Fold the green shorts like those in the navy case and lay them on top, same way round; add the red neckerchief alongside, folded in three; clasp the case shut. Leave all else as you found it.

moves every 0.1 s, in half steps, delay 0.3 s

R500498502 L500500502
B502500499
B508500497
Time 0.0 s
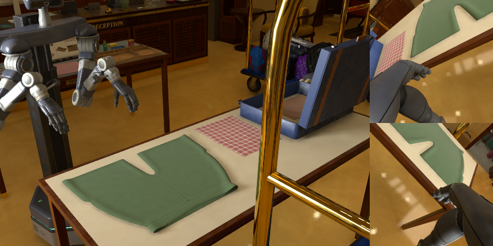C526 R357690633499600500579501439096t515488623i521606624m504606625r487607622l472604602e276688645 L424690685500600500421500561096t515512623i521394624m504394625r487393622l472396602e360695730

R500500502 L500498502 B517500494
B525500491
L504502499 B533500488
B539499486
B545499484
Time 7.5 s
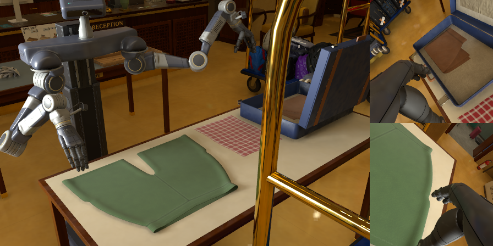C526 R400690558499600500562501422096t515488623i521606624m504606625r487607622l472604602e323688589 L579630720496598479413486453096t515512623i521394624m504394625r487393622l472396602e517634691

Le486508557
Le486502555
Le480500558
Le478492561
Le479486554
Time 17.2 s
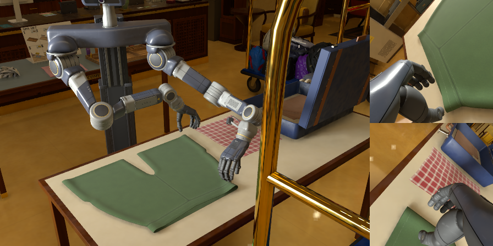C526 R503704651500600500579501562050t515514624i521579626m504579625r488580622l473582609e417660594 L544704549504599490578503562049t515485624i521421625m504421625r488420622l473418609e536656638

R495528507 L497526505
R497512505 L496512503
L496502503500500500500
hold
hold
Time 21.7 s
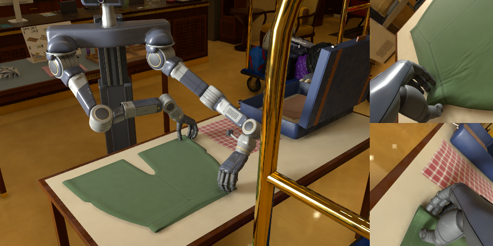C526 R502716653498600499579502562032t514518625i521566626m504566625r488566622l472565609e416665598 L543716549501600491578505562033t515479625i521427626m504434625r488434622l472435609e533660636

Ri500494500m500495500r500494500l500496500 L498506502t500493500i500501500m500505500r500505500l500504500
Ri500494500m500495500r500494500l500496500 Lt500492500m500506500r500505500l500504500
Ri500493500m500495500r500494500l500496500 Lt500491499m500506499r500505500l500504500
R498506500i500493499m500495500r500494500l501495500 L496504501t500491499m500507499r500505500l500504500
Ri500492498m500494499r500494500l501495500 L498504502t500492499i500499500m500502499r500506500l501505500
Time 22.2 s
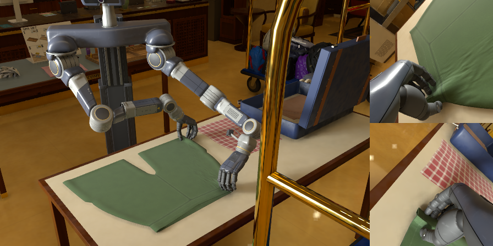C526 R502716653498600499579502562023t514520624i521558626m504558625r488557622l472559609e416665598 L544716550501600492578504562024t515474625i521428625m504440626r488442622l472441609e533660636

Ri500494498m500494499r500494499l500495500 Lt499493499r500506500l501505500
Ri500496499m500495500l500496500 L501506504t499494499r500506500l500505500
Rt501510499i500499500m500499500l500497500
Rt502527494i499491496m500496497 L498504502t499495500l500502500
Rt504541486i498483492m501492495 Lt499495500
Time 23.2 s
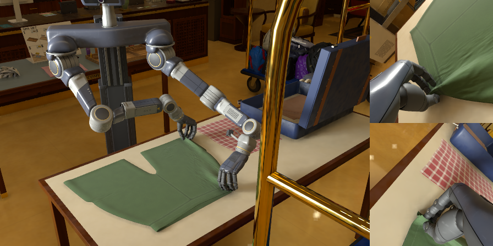C526 R502716653499600499579502562000t514532623i521545624m505548625r487547621l472549609e416665598 L543716550501600491578504562010t516460626i521429625m504441626r488454622l472451609e533660636

Lt504464479i499519495m501513494
Lt504464478i499517495m501514494
hold
hold
hold
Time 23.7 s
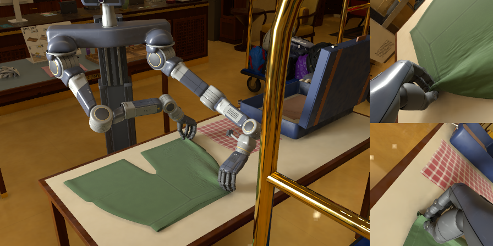C526 R502716653499600499579502562000t513534623i521546624m505547625r487547621l472549609e416665598 L543716550501600492578504562001t517453623i521435624m504440626r488442622l472440609e533660636

hold
hold
L498506500
hold
hold
L500504502
hold
hold
hold
hold
L498506500
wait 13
R496496503 L498500500
R496484501 L498492500
R496466499 L498484500
R493452497 L496474499
R491448496 L493470497
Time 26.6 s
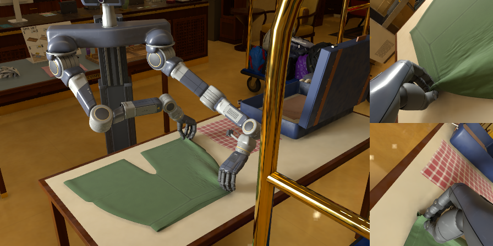C526 R502715653499600499579502562000t513534623i521546624m505548625r487547621l472549609e416665598 L543716550501600492578504562000t517453623i520435624m503440626r488442622l472439609e533660636

R489450494 L493470497
R486452492 L491470496
R484452489 L489472496
R481454487e496480478 L489474494
R479456487 L489474494
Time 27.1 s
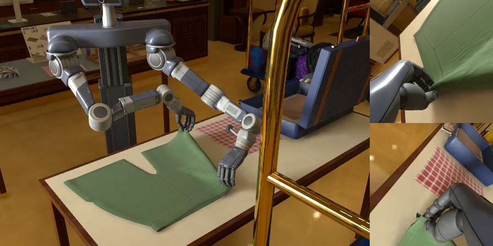C526 R500703651499600499579502562000t513535623i521546624m505548625r487547621l472549609e416662594 L542709549501600492578504562000t517453623i520435624m503440626r488442622l472439609e534659636

R477456486 L486474492
R475458486 L484476493
R475460484 L484476491
R474460482 L484476491
R472460481 L484478491
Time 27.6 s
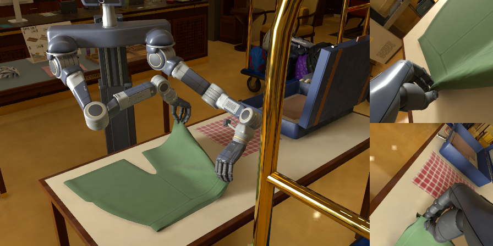C526 R495691647499600499579502562000t513535623i521546624m505548625r487547621l472549609e414658589 L540703547501600492578504562000t517453623i520435624m503440626r488442622l472439609e534657636

R472462481 L484478491
R472462481 L484478489
R472464481 L484478489
R477472484 L486482492e503488491
R482480491 L489486496e503490495
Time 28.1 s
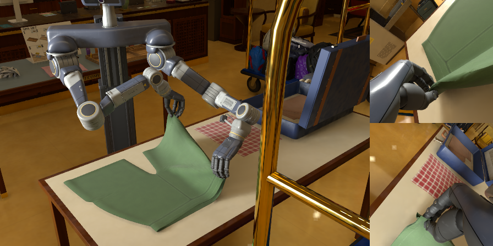C526 R488680642499600499579502562000t513535623i521546624m505548625r487547621l472549609e410655584 L536697544501600492578504562000t517453623i520435624m503440626r488442622l472439609e535655634

R489488496
hold
hold
hold
hold
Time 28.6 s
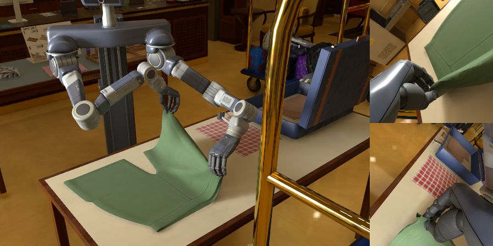C526 R484674638499600499579502562000t513535623i521546624m505548625r487547621l472549609e407653581 L533694542501600492578504562000t517452623i520434624m503440626r488442622l472439609e535653632

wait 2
R491490496 L494492499
R484478489e487490486 L487486494
R473468483502500498500e478488482 L482478491
R465460476 L479474487498500498500
R463458472502500498500 L477474486
R461460473502500498500 L475474486500502498500
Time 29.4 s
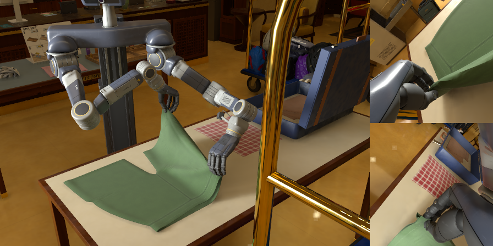C526 R482672637499600499579502562000t513535623i521546624m505548625r487547621l472549609e406652580 L532692541501600492578504562000t517452623i520434624m503440626r488442622l472439609e535653632

R458462471501500496500 L475476486499500496500
R458464471503498495500 L475478486497500496500
R458468469505498495500 L475480486497500496500
R456470467503500495500 L477482484499500496500
R454474468503500495500 L474484482499500496500
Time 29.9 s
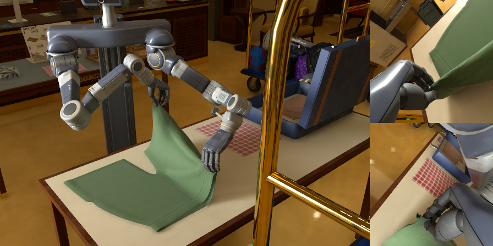C526 R472662629502600501579498562000t513535623i521546624m505548625r487547621l472549609e397651575 L527686537503600491579503562000t517452623i520434624m503440626r488442622l472439609e534651629

R454478468504500497500e450506491 L473486483499500496500
R453480466504500497500e448508493 L473488483499500496500
R451482464503500495500e447512499 L473488483497500496500
R451486464505500495500e446518504 L473490483497500496500
R451490464503500495500 L473492483497500496500
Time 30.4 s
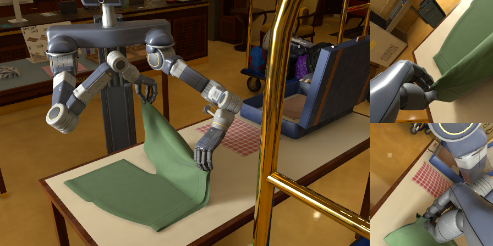C526 R461654620507600505578492562000t513535623i521546624m505548625r487547621l472549609e384652573 L520682532506599490579501562000t517452623i520434624m503440626r488442622l472439609e533649625

R451496464503500495500 L471494483499500496500
R449500464503500495500 L473496483499500496500e493486481
R449504464504500497500 L472500481497500496500
R451508464504500497500 L473502483497500496500
R453512464503500495500 L473504483499500496500
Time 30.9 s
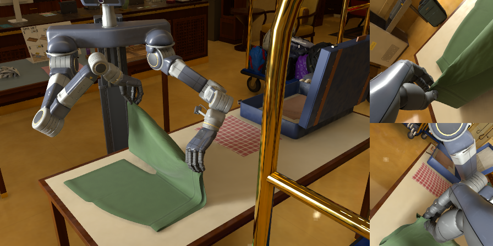C526 R448651610512599509578486561000t513535623i521546624m505548625r487547621l472549609e370657574 L513680527510599488579499561000t517452623i520434624m503440626r488442622l472439609e531647621

R453514464503500495500 L474506482499498494500
R453516466503500495500e454520528 L473506483
R454520468503500495500e444510526 L473508485497500496500
R456526467505500495500e444506528 L475512484497500496500
R456528467506500497500e446504530 L475514484497500496500
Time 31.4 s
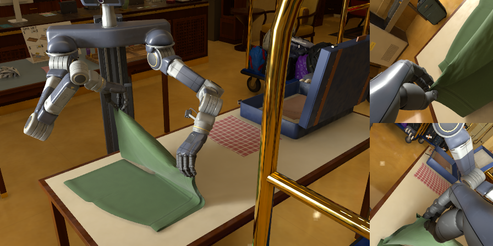C526 R434654600516598512577480561000t513535623i521546624m505548626r487547621l472549609e357665582 L506681521514598488579497562000t517452623i520434624m503440626r488442622l472439609e528646616

R458530469504500497500e450504529 L477514486499500496500
R460532471503500495500e452502529 L479516485499500494500
R460534471503500495500e457500530 L477516486
R460536471503500495500e460496527 L477516488497500496500
R463538472503500495500e470502528 L479518487497500496500
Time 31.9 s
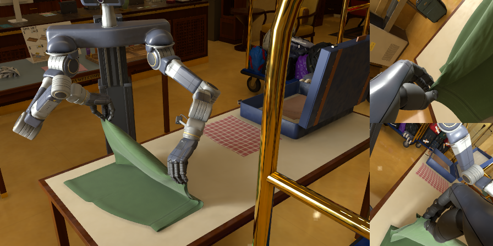C526 R422661590521596516576474560000t513535623i521546624m505548626r487547621l472549609e343668591 L500685516517598486578495562000t517452623i520434624m503440626r488442622l472439609e524646612

R463538472503500495500e474500523 L479518487499500496500i500516495
R465538474503500495500e473494519 L479518487497502496500
R465540474505500495500e479496518 L481520487497502494500
R465542474505500495500e478492514 L481520487
R467542475503500495500e481492509 L482522489499500496500
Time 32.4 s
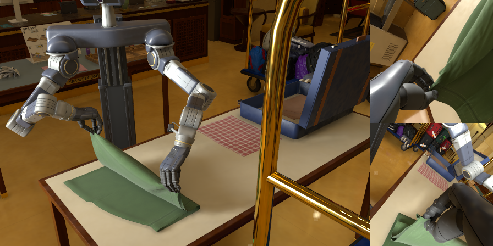C526 R412671582526594520574467558000t513535623i521546624m505548626r487547621l472549609e333668599 L494690512521597485578493562000t517452623i520434624m503440626r488442622l472439609e519647608

R469544477503500495500e492500510 L482522491497500494500
R470546479503500495500e499504508 L484522491
R472548481503500495500e492494503 L486522490499500496500
R474548482503500495500e491490497 L484524493499500496500
R479540485504500497500e497496496 L489520494497500496500
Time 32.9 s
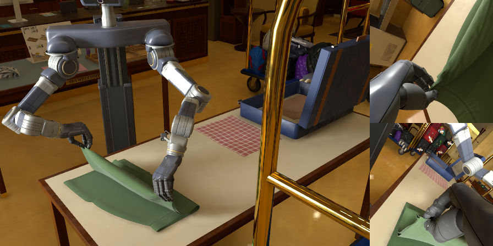C526 R402683575531592524572460557000t513535623i521546624m505548626r487547621l472549609e328668604 L488696508525595483579490561000t518452623i520434624m503440626r488442622l472439609e515648606

R486528492502500498500e503502495 L493514497
R496514499 L498506500
hold
R500498502
hold
